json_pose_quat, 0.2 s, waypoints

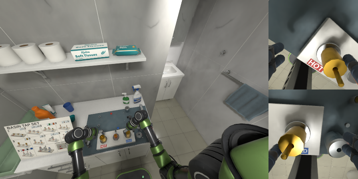R 418 -55 1011, 1 0 -100, 15 -99 0, 102, tips 0 -62 145, 12 58 147, -12 58 147. L 413 233 1010, 0 0 -100, 54 -84 0, 101, tips 0 61 145, 12 -58 147, -12 -57 147. Base. Camera 115 -14 1792, 71 -14 -69, -19 -98 0
{"right": {"position": [0.418, -0.055, 1.011], "rotation": [0.001, -0.997, -0.073, -0.005], "gripper": 0.102, "thumb": [0.000, -0.062, 0.145], "index": [0.012, 0.058, 0.147], "middle": [-0.012, 0.058, 0.147]}, "left": {"position": [0.413, 0.233, 1.010], "rotation": [0.001, -0.959, -0.283, 0.000], "gripper": 0.101, "thumb": [0.000, 0.061, 0.145], "index": [0.012, -0.058, 0.147], "middle": [-0.012, -0.057, 0.147]}, "base": [0.000, 0.000, 0.000]}

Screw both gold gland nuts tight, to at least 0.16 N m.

{"right": {"position": [0.452, -0.062, 1.011], "rotation": [0.001, -0.997, -0.082, -0.004], "gripper": 0.101, "thumb": [0.000, -0.058, 0.146], "middle": [-0.012, 0.057, 0.146]}, "left": {"position": [0.390, 0.205, 1.010], "rotation": [0.002, -0.954, -0.301, 0.001], "thumb": [0.000, 0.059, 0.145], "middle": [-0.012, -0.058, 0.147]}}
